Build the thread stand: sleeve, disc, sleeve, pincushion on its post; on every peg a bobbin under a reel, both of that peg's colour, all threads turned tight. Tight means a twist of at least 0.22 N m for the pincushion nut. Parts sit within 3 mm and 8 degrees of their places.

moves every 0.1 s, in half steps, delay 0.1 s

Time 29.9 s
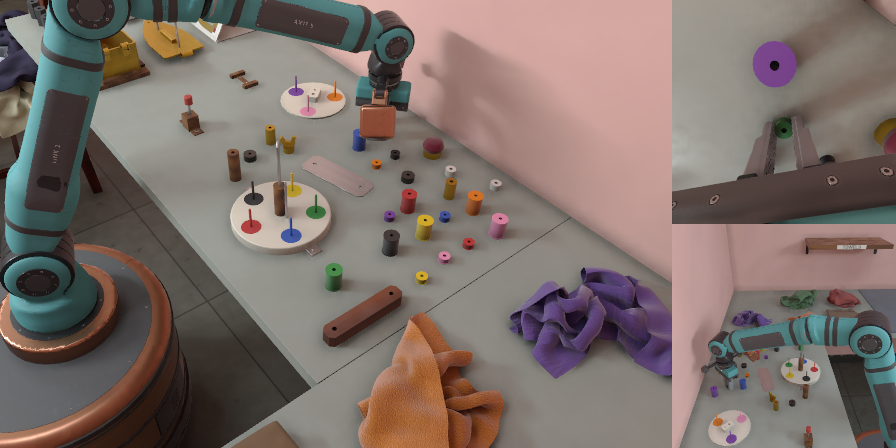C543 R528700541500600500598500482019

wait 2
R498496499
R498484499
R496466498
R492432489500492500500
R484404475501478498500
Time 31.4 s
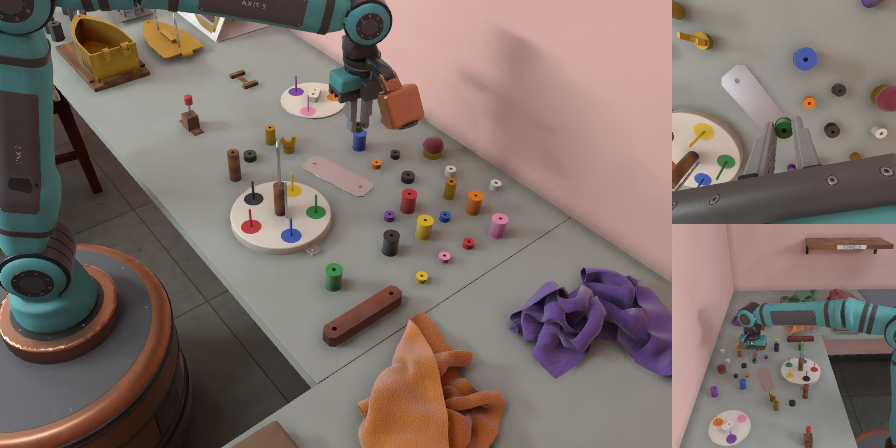C543 R513675509500600500584500554019

R424508353498412499500
R424514356497418501500
R432520371499434502500
R442526392499454502500
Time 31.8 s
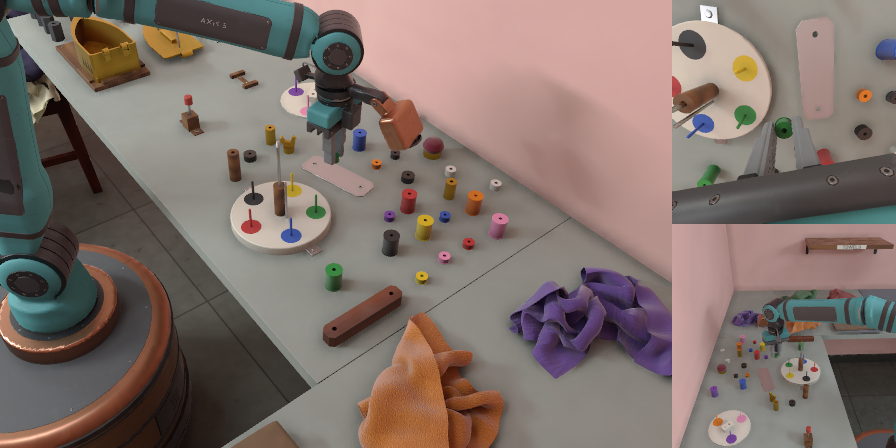C543 R501677486500600500550500587019

R458528426500474500500
R472526454
R485518476498494499500
hold
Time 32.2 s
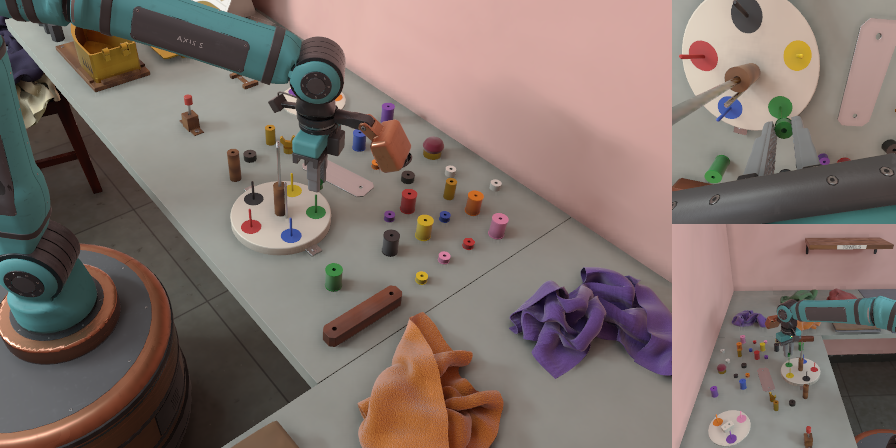C543 R495682474500600501536499593019

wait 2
R497496501
hold
R497498501
R497502501
R498506499
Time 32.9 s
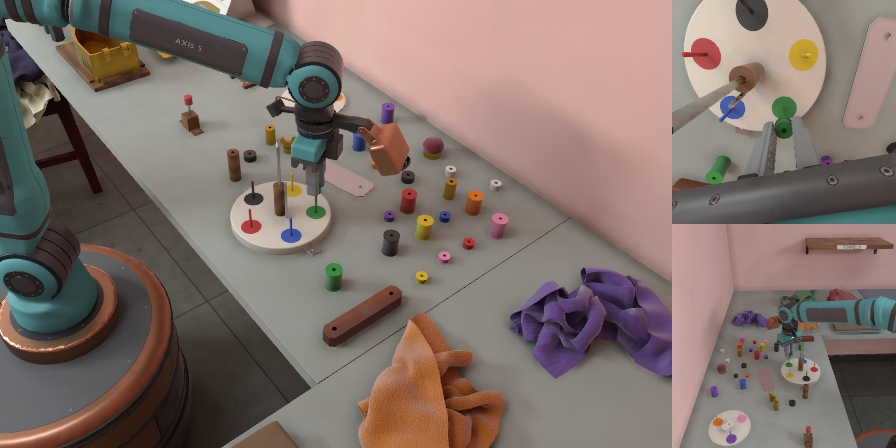C543 R494683473500600500535500594019

R498508499
R498510499
R497512501
R497520501
